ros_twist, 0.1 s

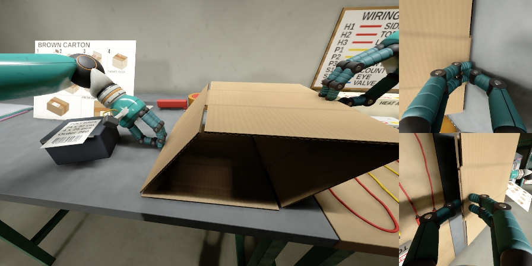R 510 -233 159, 1 70 -71, -1 71 70, 13, tips 0 -16 146, 12 14 147, -12 13 147. L 503 153 21, -2 -65 -76, -3 76 -65, 0, tips 0 4 143, 12 3 144, -12 5 143. Base. Head 7 32. Camera 197 10 249, 84 10 -53, 11 -99 0

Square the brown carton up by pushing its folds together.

right_twist: {linear: {x: -0.018, y: 0.025, z: 0.064}, angular: {x: 0.00, y: 0.00, z: 0.00}}
right_gripper: {position: 0.000}
right_thumb: {thumb_x: 0.000, thumb_y: 0.000, thumb_z: 0.000}
right_index: {index_x: 0.000, index_y: 0.000, index_z: 0.000}
right_middle: {middle_x: 0.000, middle_y: 0.000, middle_z: 0.000}
left_twist: {linear: {x: -0.008, y: -0.070, z: -0.002}, angular: {x: -0.10, y: -0.06, z: 0.02}}
left_gripper: {position: 0.000}
left_thumb: {thumb_x: 0.000, thumb_y: 0.000, thumb_z: 0.000}
left_index: {index_x: 0.000, index_y: 0.000, index_z: 0.000}
left_middle: {middle_x: 0.000, middle_y: 0.000, middle_z: 0.000}
cmd_vel: {linear: {x: 0.000, y: 0.000}, angular: {z: 0.00}}
head: {pan: 0.00, tilt: 0.00}
